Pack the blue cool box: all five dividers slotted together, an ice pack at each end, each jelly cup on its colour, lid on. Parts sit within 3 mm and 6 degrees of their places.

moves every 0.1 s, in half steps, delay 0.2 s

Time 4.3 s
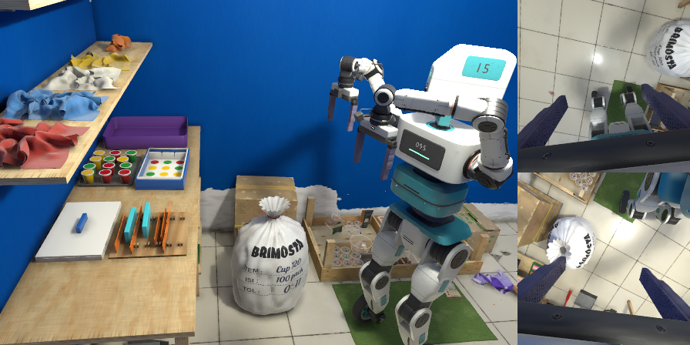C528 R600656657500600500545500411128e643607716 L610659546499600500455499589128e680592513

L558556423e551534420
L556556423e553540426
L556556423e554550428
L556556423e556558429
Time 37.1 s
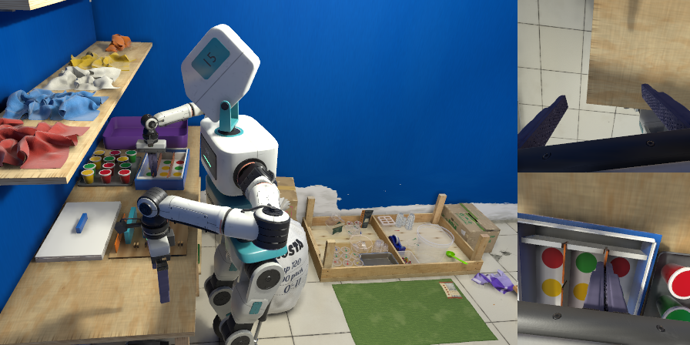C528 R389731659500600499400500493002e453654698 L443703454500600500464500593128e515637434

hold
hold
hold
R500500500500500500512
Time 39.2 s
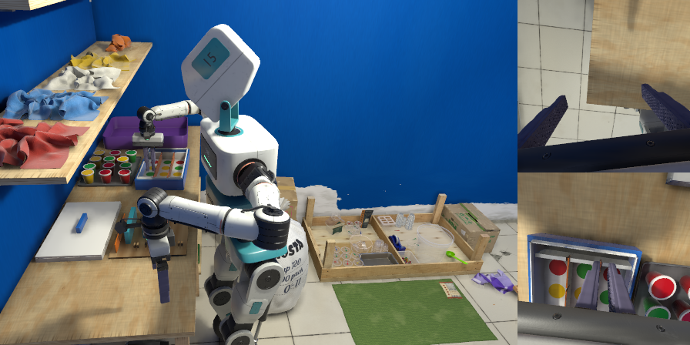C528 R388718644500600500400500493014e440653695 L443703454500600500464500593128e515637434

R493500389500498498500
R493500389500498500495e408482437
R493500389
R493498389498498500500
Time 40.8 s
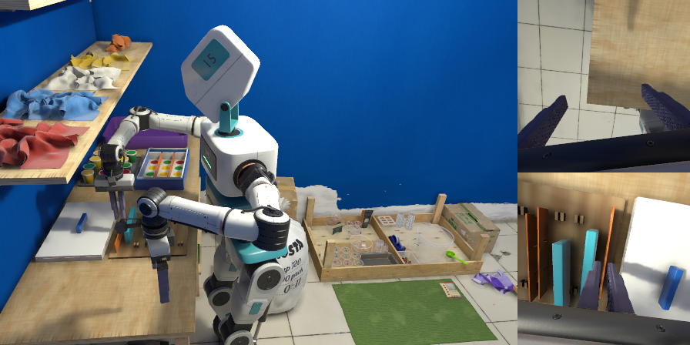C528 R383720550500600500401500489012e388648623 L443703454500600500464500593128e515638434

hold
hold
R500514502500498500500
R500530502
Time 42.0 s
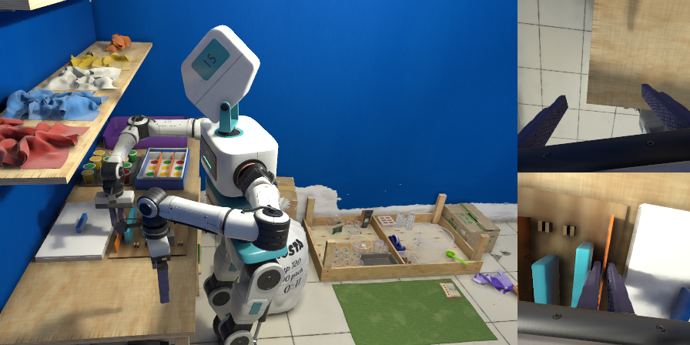C528 R382733548500600500401500488012e388655622 L443703454500600500464500593128e515638434

hold
hold
hold
hold
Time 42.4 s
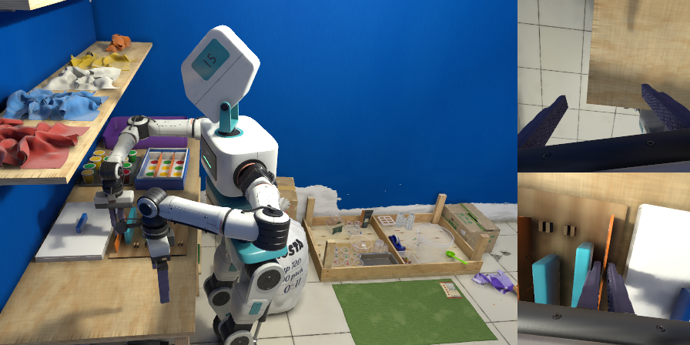C528 R382733548501600500401501488003e388655622 L443703454500600500464500593128e515638434

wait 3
R500490500
R500478500
R500464500
R500454500
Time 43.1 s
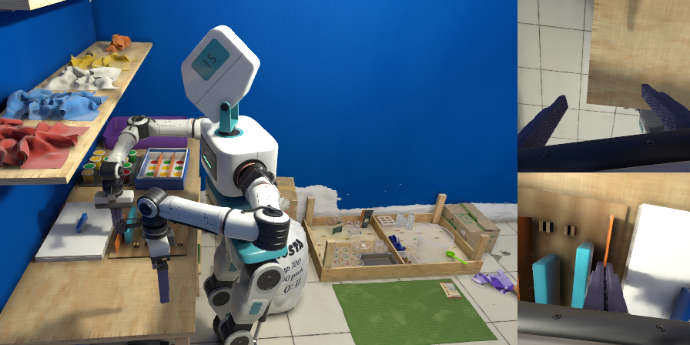C528 R382732548500600500401500488002e388654622 L443703454500600500464500593128e515638434

R500444500
R501438506
R500440529502508500500
R503448557502518500500
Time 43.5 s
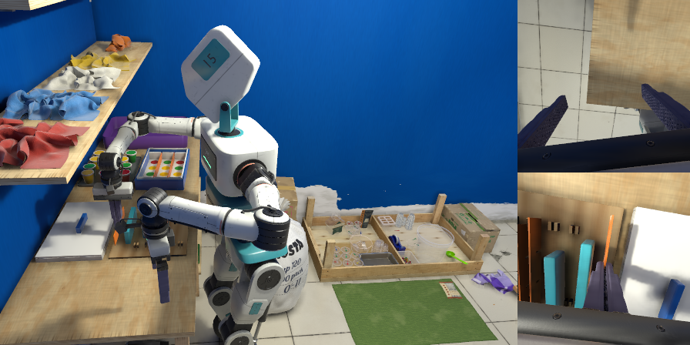C528 R382721548500600500401500488002e388648623 L443703454500600500464500593128e515638434

R505470585500526500500e510478582
R506490601500530500500
R506500609502532500500
R504502610502532498500
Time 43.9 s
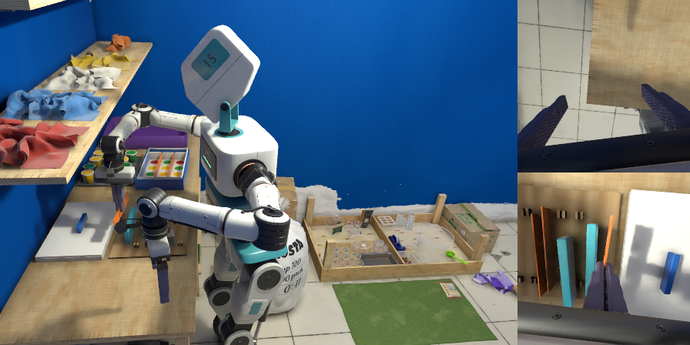C528 R383712562500600499400500503002e391644640 L443703454500600500464500593128e515637434

R506500609502532498500
R506500609502532500500
R506500609502532500500
R506500607502532500500
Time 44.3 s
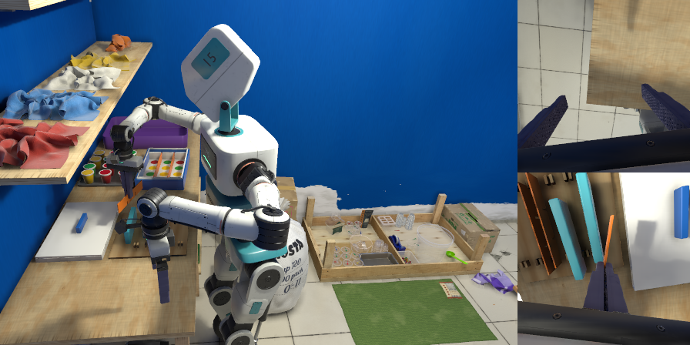C528 R385712586500600499404500527002e400646663 L443703454500600500464500593128e515637434

R506500607502532500500
R506500609502532500500
R506500609500534500500
R506500609502534500500
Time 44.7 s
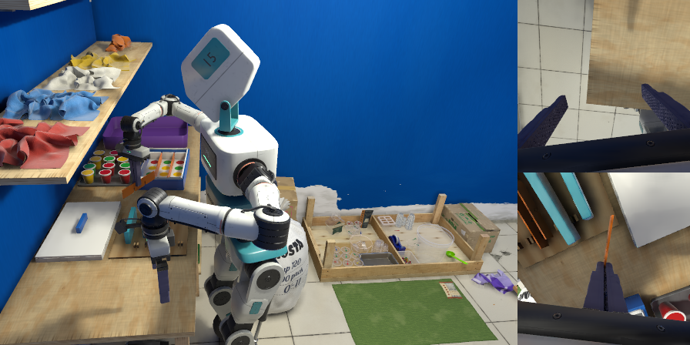C528 R386712610500600500413500550002e417649682 L443703454500600500464500593128e515637434

R506500609502532500500
R504500608502532500500
R504500608502532500500
R506502609502532500500e579518525
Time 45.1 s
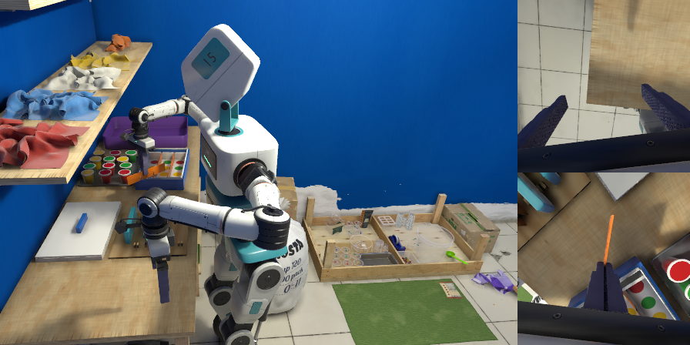C528 R388712634500600499428500570002e437652694 L443703454500600500464500593128e515637434

R506502609500532500500e576520520
R506500607500532500500e564518512
R506500607502532500500e558510510
R506500609502532500500e553510507
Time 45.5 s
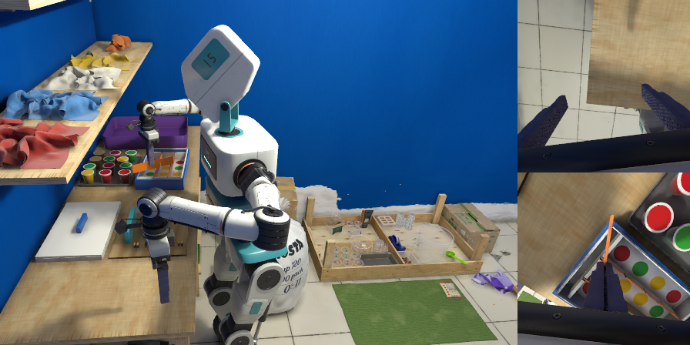C528 R389712658500600499448501585002e453656698 L443703454500600500464500593128e515637434

R504500610502532500500e540508503
R504500608502532500500e535506502
R506500607502532500500e525506501
R505502603502532502500
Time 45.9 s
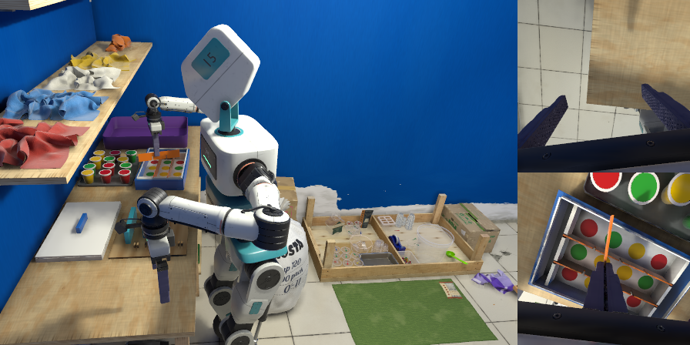C528 R390712682500600499470501595002e463658699 L443703454500600500464500593128e515637434

R503518577502526502500
R502530547502516500500
R500522518502508500500
hold
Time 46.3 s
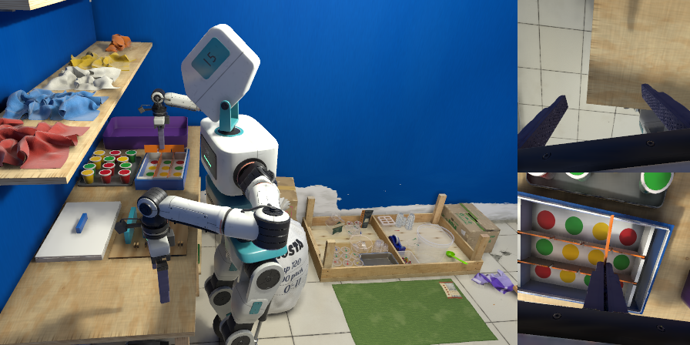C528 R392715701500600499491501600002e466658699 L443703454500600500464500593128e515637434

hold
R500500500
hold
R502504500501500496500
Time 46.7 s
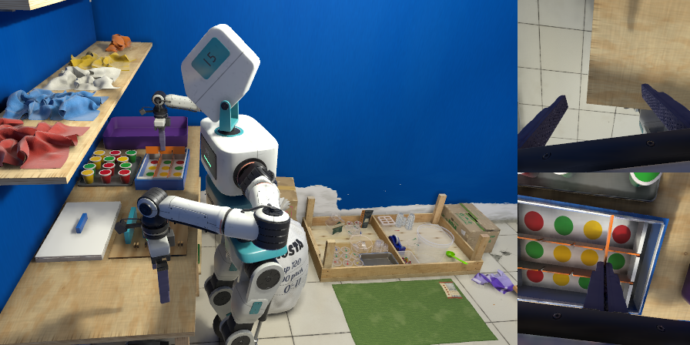C528 R392717702500600500493500600002e466658699 L443703454500600500464500593128e515637434

R506508499500500492500
R504516499
R500520500500500498500
R494514499
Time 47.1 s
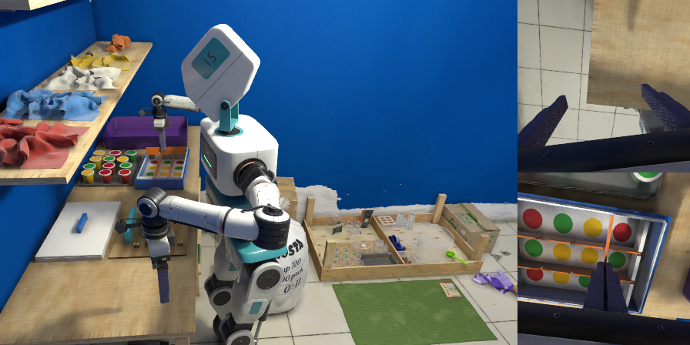C528 R393719702504600500493500600002e465657699 L443703454500600500464500593128e515637434

R489506498
R494506499501500504500
R498508500500500510500
R500512500
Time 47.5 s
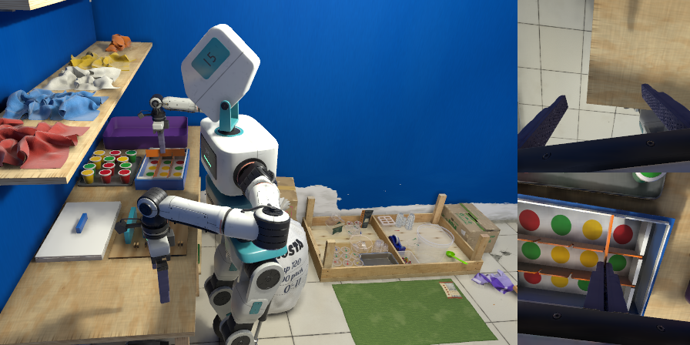C528 R392721702504600500493500600002e464657699 L443703454500600500464500593128e515637434

R502516500499500504500e512510499
R502522500e504512499
R500526502
R500530502
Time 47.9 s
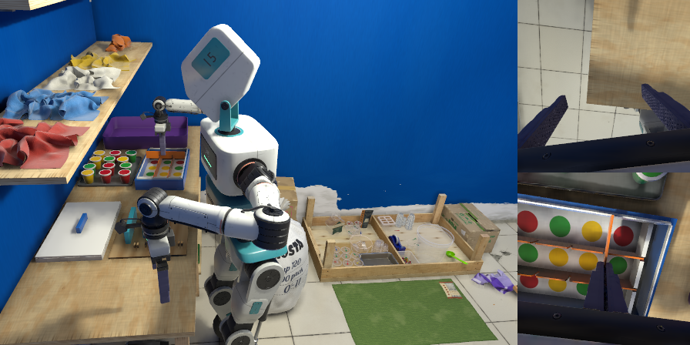C528 R392724702499600500493500600002e467659699 L443703454500600500464500593128e515637434

R500530500
R500530500
R500528500
R500518500
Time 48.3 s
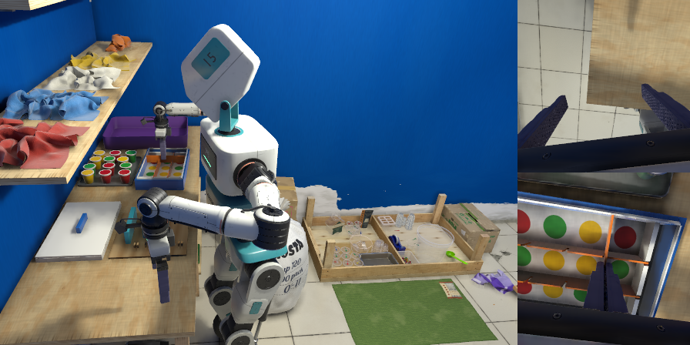C528 R392731702499600500493500600002e467659699 L443703454500600500464500593128e515637434

hold
hold
R500500500500500500512
hold
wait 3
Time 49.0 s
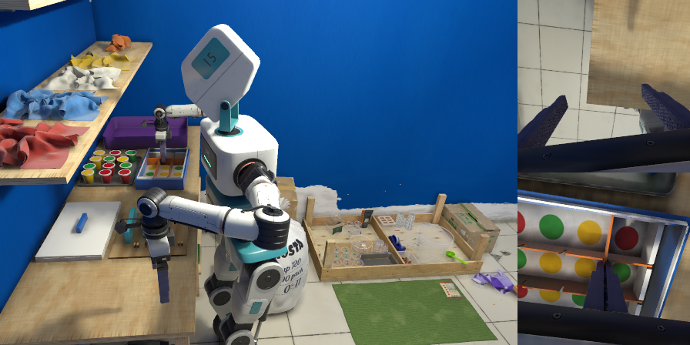C528 R392733702500600500493500600002e467659699 L443703454500600500464500593128e515637434

hold
hold
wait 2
R500498500
R500488500
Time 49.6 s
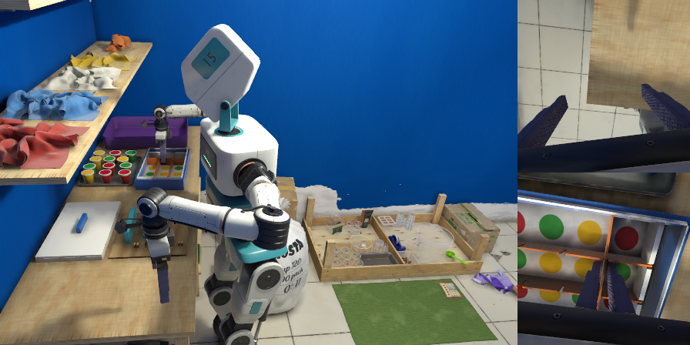C528 R392733702500600500493500600014e467659699 L443703454500600500464500593128e515637434

R500474500
R502456500
R501444494500498500500e500500500
R497446470500490500500e494506499
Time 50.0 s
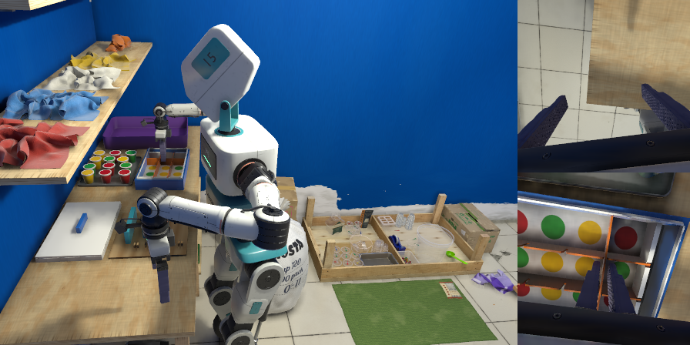C528 R392729702500600500493500600014e467658699 L443703454500600500464500593128e515637434

R493458440500482500500
R491478416500476500500
R490492402500470498496
R488500394500468498500
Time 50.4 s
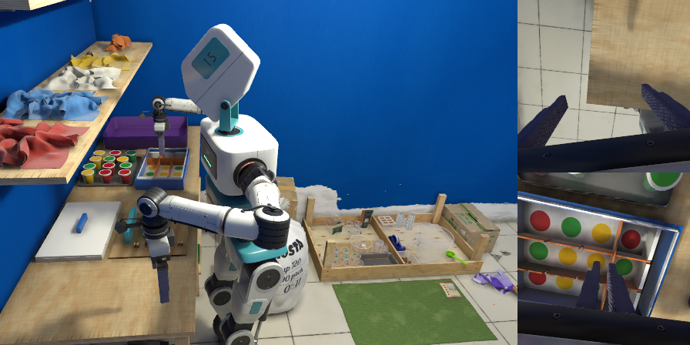C528 R391719693499600500484500599014e465658699 L443703454500600500464500593128e515637434

R488502394500468500500e458498497
R488500394498468500500
R488498394498468500500
R488500394498468498500
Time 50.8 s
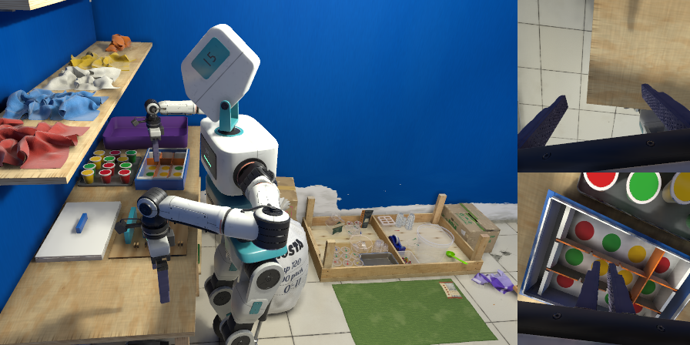C528 R388718670499600501461499592011e456657699 L443703454500600500464500593128e515637434

R488502394498468498500
R491500395500468500500
R492500393500468500500
R494500393498468500500
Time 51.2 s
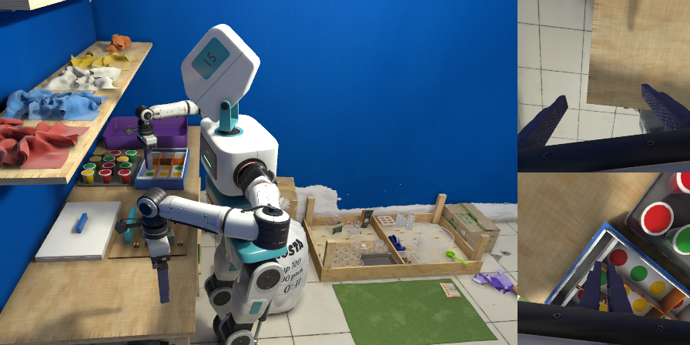C528 R386719647500600500439500580010e440653695 L443703454500600500464500593128e515637434

R499500394498468500500
R505500394498468500500
R511500395498468500500e426480445
R520498397500468500500
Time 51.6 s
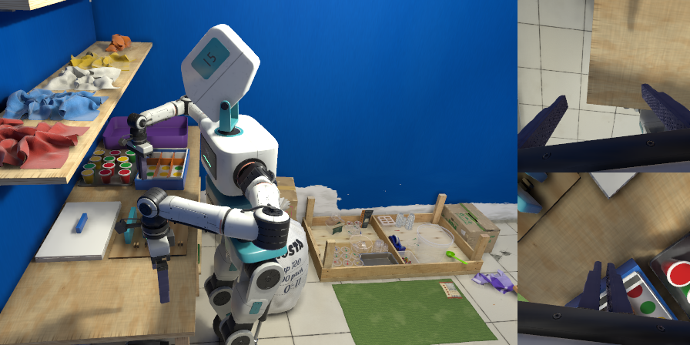C528 R385718624500600500422500562010e422651686 L443703454500600500464500593128e515637434

R527498400500468500500
R537500401498468498500
R544500404498468498500
R554500410498468500500
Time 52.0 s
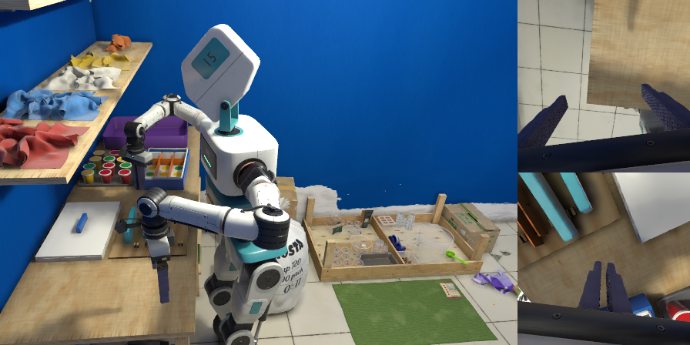C528 R389718601500600501409500541010e406647671 L443703454500600500464500593128e515637434

R563500414498468500500e454488422
R568500419498468500500e459484417
R570500421500468500500
R573500422500468498500
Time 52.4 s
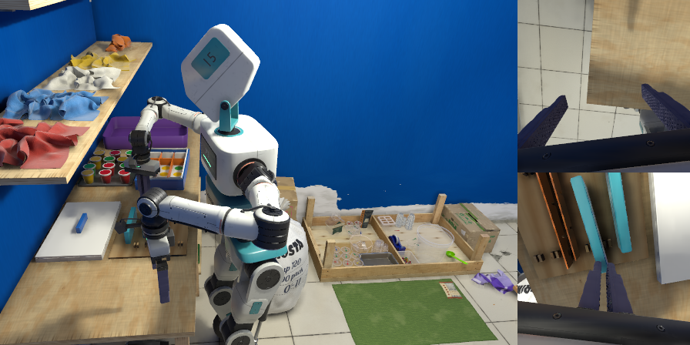C528 R402718581500600500402500518010e395645654 L443703454500600500464500593128e515637434

R569502425500468498500
R553512443498476498500
R534520462498484498500
R516516482498490500500
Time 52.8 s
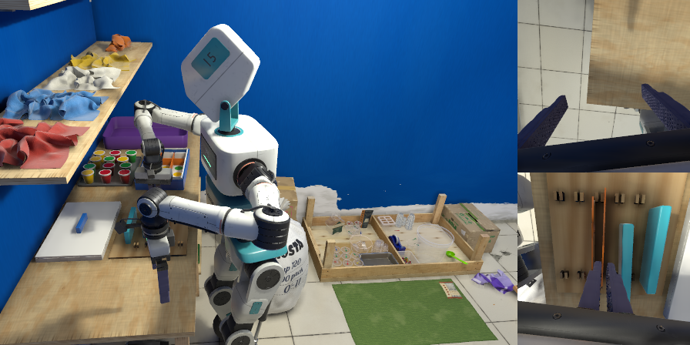C528 R417719565500600501400500494010e389644633 L443703454500600500464500593128e515637434

R505504495
hold
hold
hold
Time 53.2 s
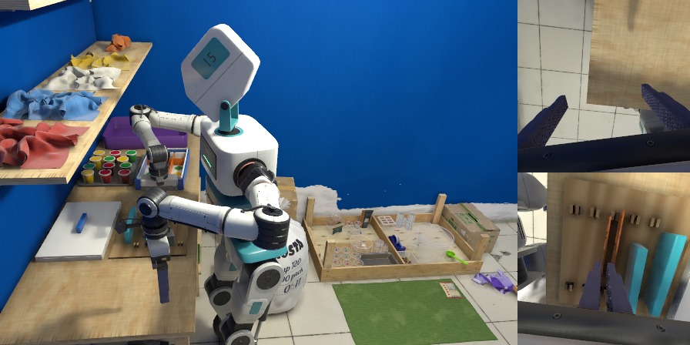C528 R420721561499600500401499488010e389646629 L443703454500600500464500593128e515637434

hold
R500514500
R500530500502500498500
R500538500
